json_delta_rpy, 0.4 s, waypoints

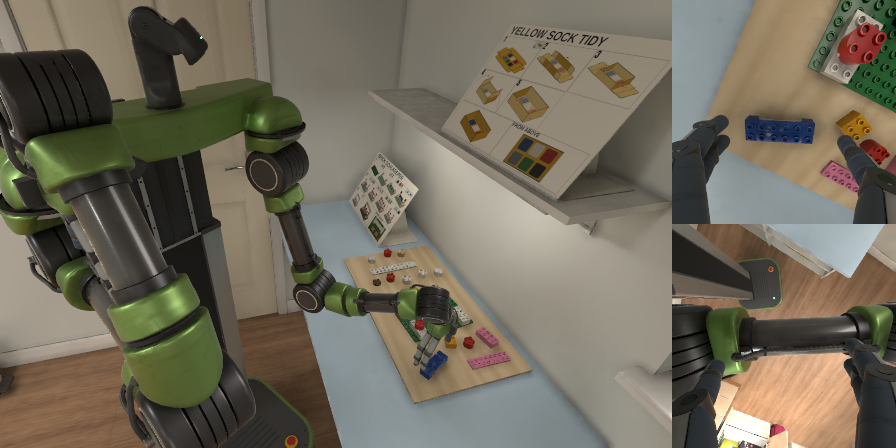R 248 -233 1394, 0 0 -100, 100 0 0, 126, tips 0 -75 146, 12 74 147, -12 74 147. L 513 387 848, 0 0 -100, 14 99 -1, 119, tips 0 68 146, 12 -68 147, -12 -67 147. Base. Camera 726 -324 1699, -54 65 -54, 76 65 2

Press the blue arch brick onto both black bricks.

{"right": {"position": {"x": -0.1, "y": 0.2, "z": 0.0}}, "left": {"position": {"x": 9.0, "y": -7.3, "z": -12.7}, "rotation": {"roll": 0.4, "pitch": -0.2, "yaw": 1.7}, "thumb": {"thumb_x": 0.0, "thumb_y": -0.1, "thumb_z": 0.1}, "index": {"index_x": 0.0, "index_y": 0.1, "index_z": 0.1}, "middle": {"middle_x": 0.0, "middle_y": 0.6, "middle_z": 0.6}}}
